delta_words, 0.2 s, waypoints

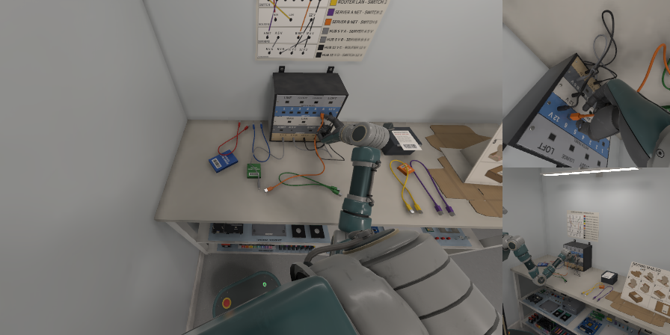R 286 461 546, -29 0 96, 0 100 0, 9, tips 15 30 124, 15 64 125, 6 44 74, -10 40 66, -22 39 60. Base. Camera 633, 0 82 58, 100 0 0

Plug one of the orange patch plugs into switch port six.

R left 1 away 3 tipaway 0 open 1t500500500i500500500m500500500r499500500l500500500 B500500500
